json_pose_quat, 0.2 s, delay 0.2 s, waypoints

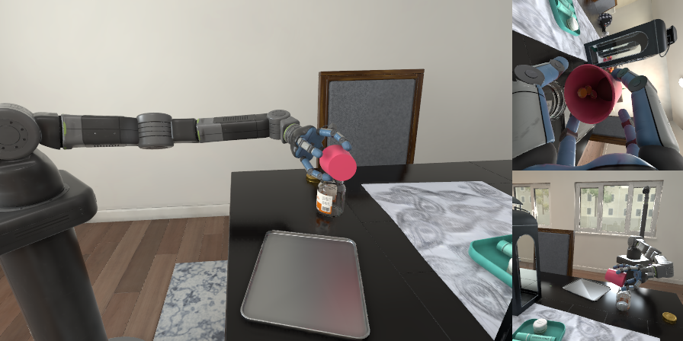R 515 -580 156, -34 -92 -16, -86 24 46, 116, tips 0 -66 147, 40 0 153, 0 66 147, -40 0 153. Camera -87 -863 391, 69 62 -37, 66 -75 -2
{"arm": {"position": [0.515, -0.580, 0.156], "rotation": [0.604, 0.574, -0.503, 0.230], "gripper": 0.116, "thumb": [0.000, -0.066, 0.147], "index": [0.040, 0.000, 0.153], "middle": [0.000, 0.066, 0.147], "ring": [-0.040, 0.000, 0.153]}}

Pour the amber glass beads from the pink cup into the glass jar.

{"arm": {"position": [0.520, -0.576, 0.158], "rotation": [0.646, 0.562, -0.466, 0.221], "index": [0.033, 0.000, 0.152], "middle": [0.000, 0.067, 0.147], "ring": [-0.032, 0.000, 0.152]}}
